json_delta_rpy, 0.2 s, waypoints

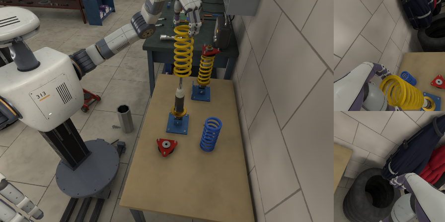R 548 -302 494, 0 0 -100, 100 0 0, 96, tips 15 -12 123, 21 106 124, 4 106 125, -13 107 122, -28 104 102. L 538 370 550, 0 0 -100, -93 36 0, 68, tips 15 -4 125, 24 -87 125, 6 -86 125, -10 -43 56, -22 -42 50. Base. Camera 838 -258 840, -35 59 -73, 86 52 0

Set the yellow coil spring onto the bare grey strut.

{"right": {"position": {"x": -1.1, "y": -0.6, "z": 0.4}, "rotation": {"roll": 0.0, "pitch": -0.1, "yaw": 0.0}}, "left": {"position": {"x": -1.3, "y": -0.8, "z": 3.8}, "rotation": {"roll": 0.1, "pitch": -0.1, "yaw": 0.0}, "grip": 0.55, "thumb": {"thumb_x": 2.1, "thumb_y": -35.4, "thumb_z": -4.2}, "index": {"index_x": -2.1, "index_y": 18.5, "index_z": -1.7}, "middle": {"middle_x": 0.2, "middle_y": 14.5, "middle_z": -3.0}, "ring": {"ring_x": -0.1, "ring_y": -0.2, "ring_z": -0.3}, "little": {"little_x": 0.4, "little_y": 0.0, "little_z": 0.0}}, "base": {"forward": 0.0, "left": 0.1, "turn_left": 0.0}}
